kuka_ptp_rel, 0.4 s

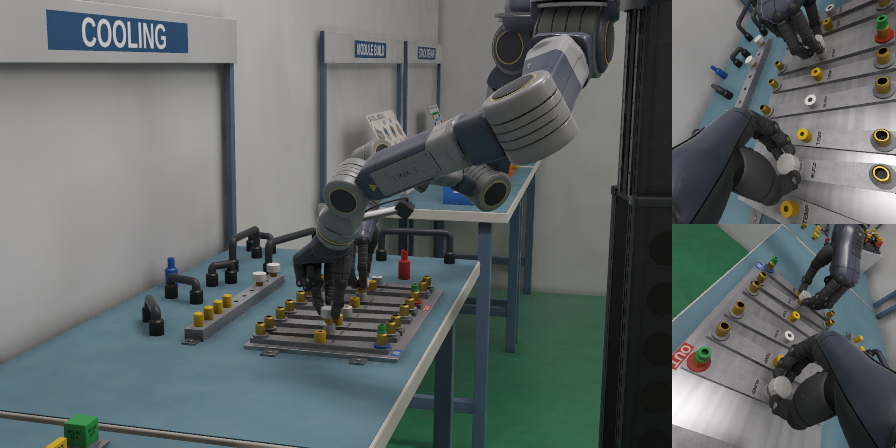R joints 45 22 -78 96 44 -70 -39, 395 -7 54, 0 0 -100, 29 96 0, 18, tips 14 30 124, 24 63 125, 6 64 125, -10 41 56, -22 41 52. L joints 65 70 -115 90 97 -38 -49, 443 197 56, 0 1 -100, -43 90 1, 18, tips 17 -30 124, 24 -62 125, 6 -63 125, -10 -42 57, -22 -41 52. Torso joints 671. Base. Camera 379 1584 440, 4 -98 -18, -100 -4 0

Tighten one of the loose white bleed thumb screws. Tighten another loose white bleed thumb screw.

R: PTP_REL {A1 12.39, A2 -19.89, A3 -6.25, A4 6.93, A5 -31.81, A6 1.94, A7 21.63}
R: GRIP(3.6)
R: SET_ring({ring_x -0.4, ring_y 1.2, ring_z -0.9})
R: SET_little({little_x -0.5, little_y 1.3, little_z -1.3})
L: PTP_REL {A1 -8.68, A2 -3.45, A3 9.81, A4 -13.28, A5 8.57, A6 -23.29, A7 -32.60}
L: GRIP(3.1)
L: SET_thumb({thumb_x -1.2, thumb_y -0.1, thumb_z 0.9})
L: SET_ring({ring_x -0.3, ring_y -0.7, ring_z -0.9})
L: SET_little({little_x -0.4, little_y -1.2, little_z -1.2})
